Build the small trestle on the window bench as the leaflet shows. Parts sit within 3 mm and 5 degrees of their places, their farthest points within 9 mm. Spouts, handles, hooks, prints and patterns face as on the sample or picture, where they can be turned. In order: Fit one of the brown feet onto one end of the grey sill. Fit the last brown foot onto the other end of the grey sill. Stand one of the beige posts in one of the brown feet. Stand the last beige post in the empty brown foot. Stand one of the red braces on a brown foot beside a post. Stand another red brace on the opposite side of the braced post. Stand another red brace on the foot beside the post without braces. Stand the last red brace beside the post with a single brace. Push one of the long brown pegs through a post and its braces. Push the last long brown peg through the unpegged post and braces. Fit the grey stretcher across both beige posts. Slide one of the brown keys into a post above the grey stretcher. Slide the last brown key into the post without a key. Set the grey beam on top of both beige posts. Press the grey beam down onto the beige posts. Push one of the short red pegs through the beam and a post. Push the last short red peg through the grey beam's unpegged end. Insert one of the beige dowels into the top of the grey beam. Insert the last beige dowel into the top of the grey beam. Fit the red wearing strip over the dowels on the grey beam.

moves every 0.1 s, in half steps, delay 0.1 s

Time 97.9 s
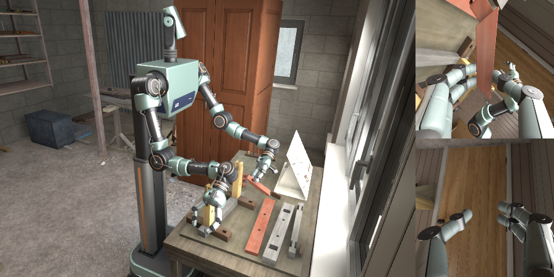C523 R500674445457562434585504448039t500471645i512528646m488528647e454643518 L563676526452544424531427439018t500517645i512482646m488483647e525628611

R538514530506524472500
R538514532506524472500
R538514532506526472500
R540514532508526471500
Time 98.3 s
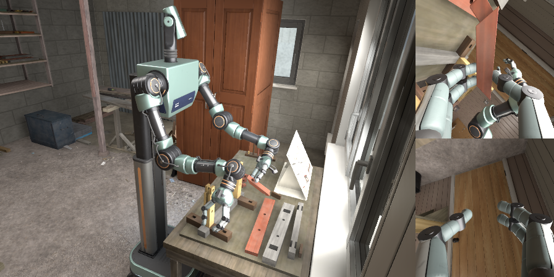C523 R509678452460573445573490433039t500471645i512528646m488528647e461641518 L563676526452544424531427439018t500517645i512482646m488483647e525628611

R542512535510526473500
R544510537510526473500
R544508537511526475500
R544508539511528475500
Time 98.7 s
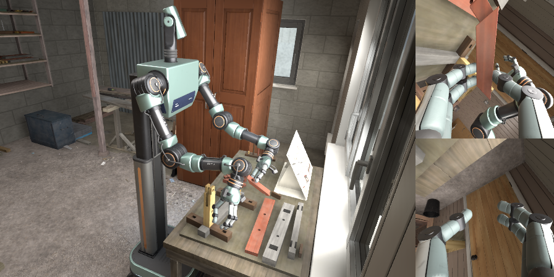C523 R519681460465584459556483419039t500471645i512528646m488528647e467638518 L563676526452544424531427439018t500517645i512482646m488483647e525628611

R544506539511528477500
R547506541513528477500
R547504541513528477500
R547502543513530479500
